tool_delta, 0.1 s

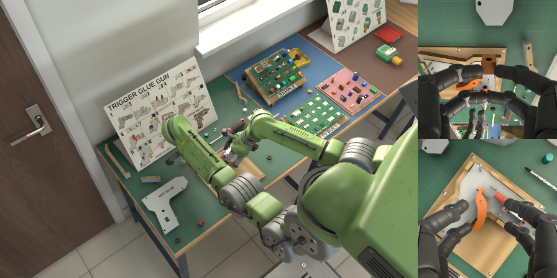R 70 1171 761, -41 91 10, 24 0 97, 46, tips 19 -32 147, 18 30 147, -18 32 147, -18 -31 147. L -55 1151 726, 19 97 15, -60 0 80, 12, tips 19 15 131, 18 -13 131, -18 -6 128, -18 6 128. Base. Camera 2009, 0 81 58, 100 0 0

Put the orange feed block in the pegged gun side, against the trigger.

R461523478500499500532t500483500i500518500m500517500r500482500 L476499510500500500488t500495497i502509495m500503499r500497499 B500500500
